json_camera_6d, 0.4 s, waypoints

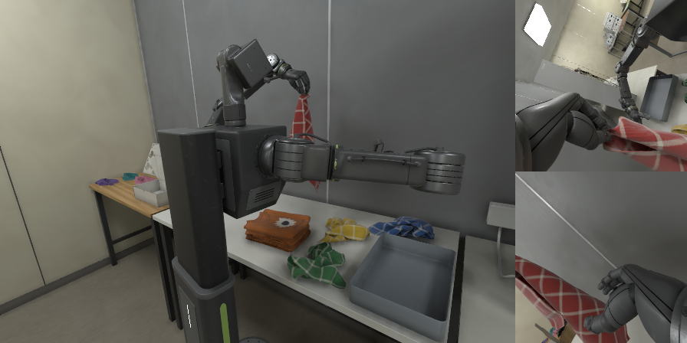R 340 -70 988, -88 -7 48, 48 -25 84, 46, tips 13 10 105, 18 69 105, 3 68 105, -11 68 102, -23 70 92. L 193 -327 1025, 54 83 17, -39 6 92, 0, tips 12 -30 105, 18 -40 105, 3 -41 106, -11 -38 102, -24 -40 92. Base. Camera 547, -6 -97 -25
{"right": {"position": [0.340, -0.070, 0.988], "rotation": [-0.059, -0.965, -0.255, 0.478, -0.251, 0.842], "gripper": 0.046, "thumb": [0.013, 0.010, 0.105], "index": [0.018, 0.069, 0.105], "middle": [0.003, 0.068, 0.105], "ring": [-0.011, 0.068, 0.102], "little": [-0.023, 0.070, 0.092]}, "left": {"position": [0.193, -0.327, 1.025], "rotation": [-0.751, 0.561, -0.349, -0.386, 0.056, 0.921], "gripper": 0.000, "thumb": [0.012, -0.030, 0.105], "index": [0.018, -0.040, 0.105], "middle": [0.003, -0.041, 0.106], "ring": [-0.011, -0.038, 0.102], "little": [-0.024, -0.040, 0.092]}, "base": [0.000, 0.000, 0.000]}

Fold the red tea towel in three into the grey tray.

{"right": {"position": [0.287, -0.076, 0.995], "rotation": [-0.058, -0.966, -0.254, 0.643, -0.231, 0.730], "gripper": 0.040, "thumb": [0.013, 0.014, 0.105], "index": [0.018, 0.067, 0.105], "middle": [0.003, 0.067, 0.105], "ring": [-0.011, 0.064, 0.102], "little": [-0.023, 0.066, 0.092]}, "left": {"position": [0.193, -0.327, 1.025], "rotation": [-0.751, 0.561, -0.349, -0.386, 0.056, 0.921], "gripper": 0.000, "thumb": [0.017, -0.061, 0.089], "index": [0.016, -0.024, 0.097], "middle": [0.004, -0.030, 0.101], "ring": [-0.010, -0.039, 0.102], "little": [-0.023, -0.041, 0.092]}, "base": [0.000, 0.000, 0.000]}
